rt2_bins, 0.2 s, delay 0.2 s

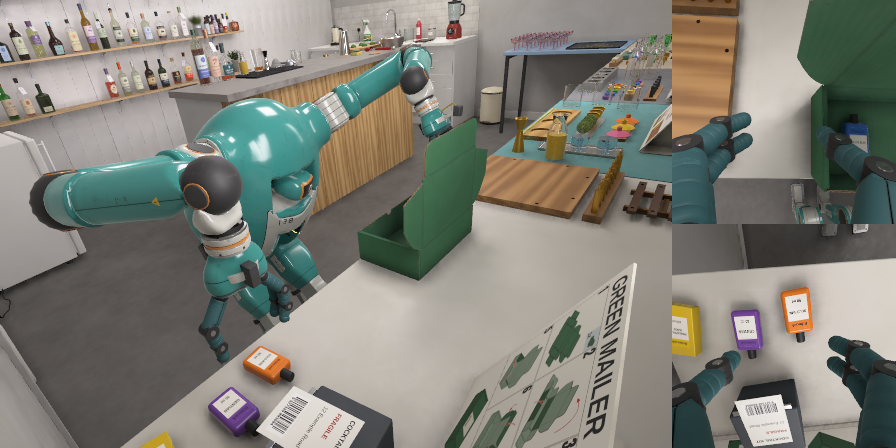R 499 -441 922, 0 0 -100, 3 100 0, 88, tips 0 -53 146, 12 52 147, -12 52 147. L 494 246 945, 50 -3 -87, -4 -100 1, 65, tips 0 41 145, 12 -41 147, -12 -40 147. Base. Camera 915 -679 1326, -60 65 -47, 77 63 -11

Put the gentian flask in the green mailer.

0 128 123 128 128 128 128 75 128 128 128 128 128 128 128 128 128 128 128 128 128 128 128 124 128 128 128 128 128 128 128 128 128 128 128 128
